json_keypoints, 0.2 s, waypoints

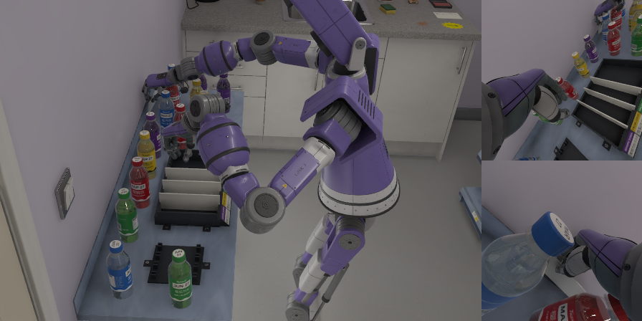R 728 -292 97, 35 -19 -92, 92 22 31, 0, tips 15 40 125, 23 55 125, 6 54 126, -10 41 61. L 421 239 244, 0 0 -100, -94 35 0, 17, tips 15 -31 124, 24 -63 125, 7 -63 125, -10 -40 66. Base. Camera 0 1376 1082, 18 -80 -58, -97 -23 3
{"right": {"points": [685.1, -269.6, 206.6, 718.3, -294.6, 93.5, 736.8, -290.1, 99.7], "thumb": [15.0, 40.2, 124.5], "index": [23.2, 55.0, 125.4], "middle": [6.3, 54.1, 125.7], "ring": [-10.0, 40.5, 61.1]}, "left": {"points": [421.0, 239.7, 364.5, 403.7, 246.0, 244.4, 438.6, 233.0, 244.5], "thumb": [15.2, -30.7, 124.1], "index": [23.6, -63.1, 125.4], "middle": [6.8, -62.8, 125.1], "ring": [-9.8, -39.8, 66.4]}, "base": [0.0, 0.0, 0.000]}

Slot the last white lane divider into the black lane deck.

{"right": {"points": [684.4, -269.6, 262.7, 717.3, -294.6, 149.5, 735.8, -290.1, 155.7], "thumb": [16.5, 54.0, 119.5], "index": [22.0, 48.8, 122.9], "middle": [5.7, 46.3, 122.1], "ring": [-10.0, 40.5, 59.1]}, "left": {"points": [420.8, 239.3, 363.8, 403.6, 245.7, 243.8, 438.4, 232.5, 243.9], "thumb": [15.2, -31.0, 124.1], "middle": [6.9, -62.8, 125.0], "ring": [-9.8, -39.7, 66.4]}, "base": [-1.0, 0.2, 0.000]}
